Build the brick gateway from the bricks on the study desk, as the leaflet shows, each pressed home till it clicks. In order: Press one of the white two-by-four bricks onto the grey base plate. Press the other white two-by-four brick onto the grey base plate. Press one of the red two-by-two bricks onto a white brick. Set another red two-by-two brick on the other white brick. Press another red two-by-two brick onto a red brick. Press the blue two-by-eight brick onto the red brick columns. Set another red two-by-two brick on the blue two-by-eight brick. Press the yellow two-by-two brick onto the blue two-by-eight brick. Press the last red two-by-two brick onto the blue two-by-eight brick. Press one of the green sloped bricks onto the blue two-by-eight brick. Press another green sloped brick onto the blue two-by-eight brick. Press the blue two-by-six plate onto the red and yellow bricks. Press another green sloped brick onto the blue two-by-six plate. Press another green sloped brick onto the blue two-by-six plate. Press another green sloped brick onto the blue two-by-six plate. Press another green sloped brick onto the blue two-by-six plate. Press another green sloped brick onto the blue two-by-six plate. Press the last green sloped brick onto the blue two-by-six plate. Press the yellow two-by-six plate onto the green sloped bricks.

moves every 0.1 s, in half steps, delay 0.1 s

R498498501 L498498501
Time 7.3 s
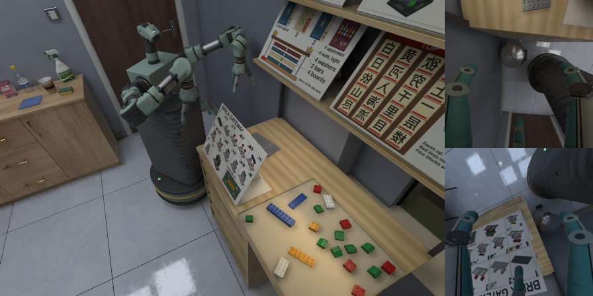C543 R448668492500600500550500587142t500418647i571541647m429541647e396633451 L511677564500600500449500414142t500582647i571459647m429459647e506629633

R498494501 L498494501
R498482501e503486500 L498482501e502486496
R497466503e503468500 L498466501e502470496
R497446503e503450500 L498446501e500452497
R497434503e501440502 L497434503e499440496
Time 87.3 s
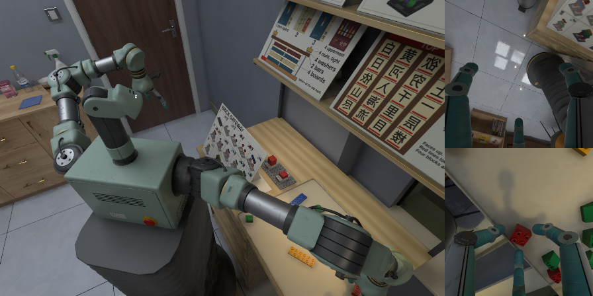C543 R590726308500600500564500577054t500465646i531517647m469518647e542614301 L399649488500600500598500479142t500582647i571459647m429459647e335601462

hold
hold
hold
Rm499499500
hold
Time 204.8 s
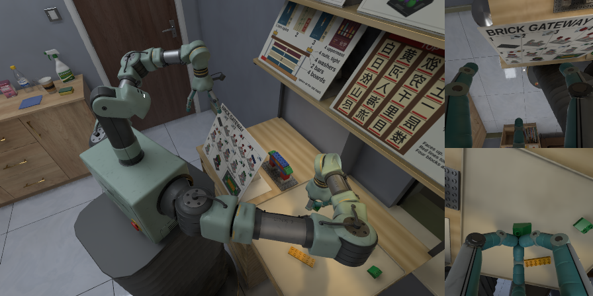C543 R570708384500600500528500404004t500489632i508505632m491505632e557635312 L466649481500600500575500434142t500582647i571459647m429459647e397601490

R443456658500406500500i494497496
R443456658500408500500
R443458658500410500500
R443458658502414501500
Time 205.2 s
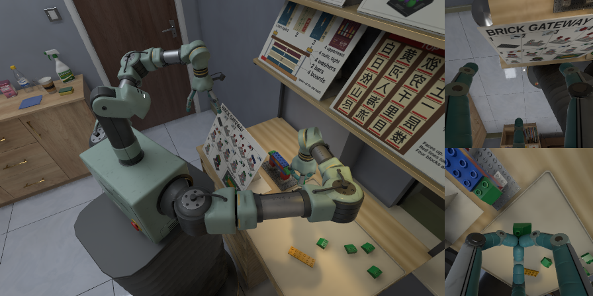C543 R561701409500600500573500431004t500489632i508505632m491505632e559632336 L466649481500600500575500434142t500582647i571459647m429459647e397601490

R445462654502422501500
R447466649503430499500
R451478633503444499500
R458488614503458499500
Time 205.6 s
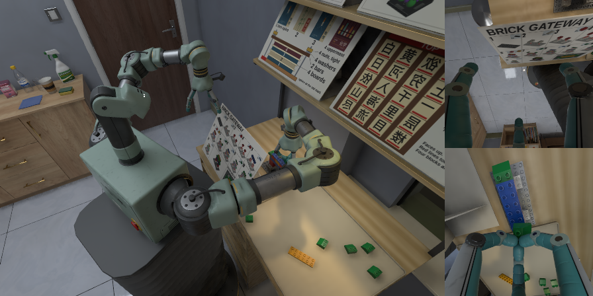C543 R552696434499600500595501468004t500489632i508505632m491505632e555627361 L466649481500600500575500434142t500582647i571459647m429459647e397601490

R469508580501474498500
R481522548
R490522520
R498512506502498501500
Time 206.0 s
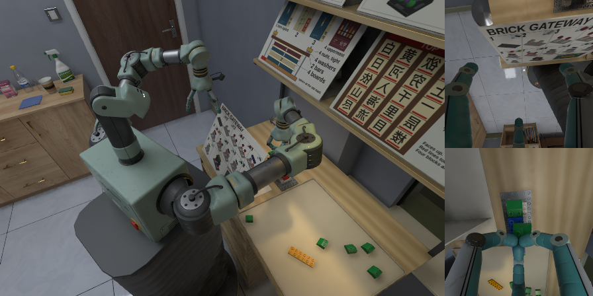C543 R548697448500600500599500483004t500489632i508505632m491505632e548627377 L466650481500600500575500434142t500582647i571459647m429459647e397601490

Rt500505497i495496497m507497495
hold
hold
hold
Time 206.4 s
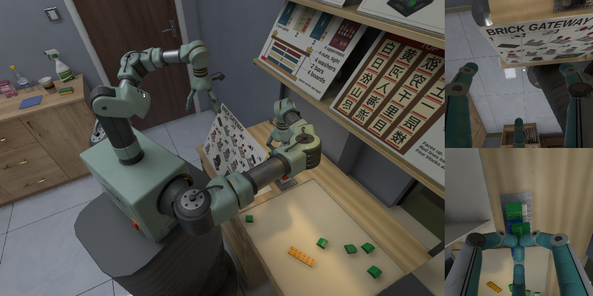C543 R548698448500600500599501484004t500489632i508504633m492505632e547628378 L466649481500600500575500434142t500582647i571459647m429459647e397601490

hold
R500498496
Rt500504497i493497495m506496496 L499498497
hold
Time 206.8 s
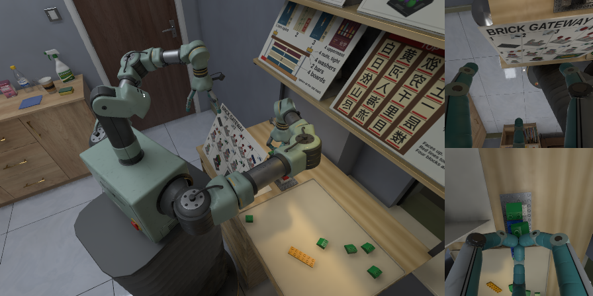C543 R548698448499600500599501484003t500490632i508504633m492505632e547628378 L466649481500600500575500434142t500582647i571459647m429459647e397601490

hold
hold
R499500497508512486500
R499500497516520476500
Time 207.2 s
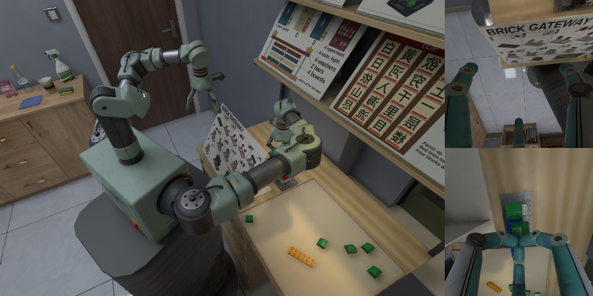C543 R548699448500600500599500483003t500490632i508504633m492505633e547629377 L466650481500600500575500434142t500582647i571459647m429459647e397601490

R499500497518520477500
R499498497
hold
hold
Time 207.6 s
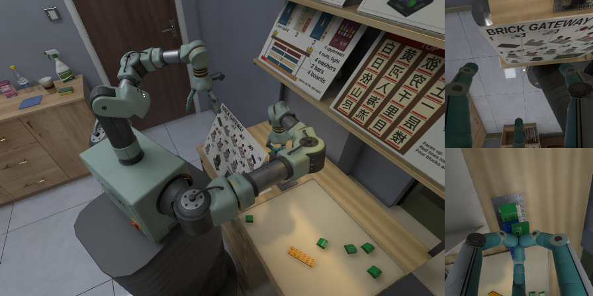C543 R548699448511599508596491474003t500490632i508504633m492505633e549629374 L466649481500600500575500434142t500582647i571459647m429459647e397601490

hold
hold
R498498499500492496500
R498500499500486494500
R498500499
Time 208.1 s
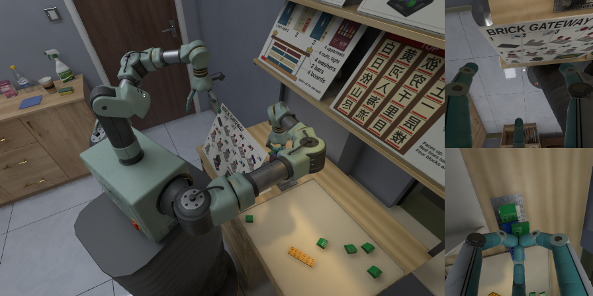C543 R548699448512599508596491474004t500490632i508504633m492505633e549629374 L466650481500600500575500434142t500582647i571459647m429459647e397601490

R499502497
R499502497
R499504497500498500500
R499504497
